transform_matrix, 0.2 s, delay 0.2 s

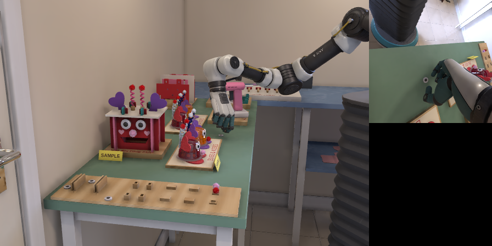R 405 -439 26, 7 -31 -95, 0 95 -31, 17, tips 16 25 107, 17 70 108, 6 44 74, -10 40 66, -21 39 60. Base. Camera 1202 713 434, -47 -84 -27, -87 49 0
matrix: -0.997 0.003 0.074 0.405 -0.021 0.949 -0.314 -0.439 -0.071 -0.314 -0.947 0.026; gripper: 0.017; thumb: 0.016 0.025 0.107; index: 0.017 0.070 0.108; middle: 0.006 0.044 0.074; ring: -0.010 0.040 0.066; little: -0.021 0.039 0.060
base: 0.000 0.000 0.000

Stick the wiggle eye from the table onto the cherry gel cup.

matrix: -0.983 0.184 -0.003 0.404 0.184 0.983 -0.004 -0.437 0.003 -0.004 -1.000 -0.002; gripper: 0.018; thumb: 0.016 0.024 0.107; middle: 0.005 0.044 0.074
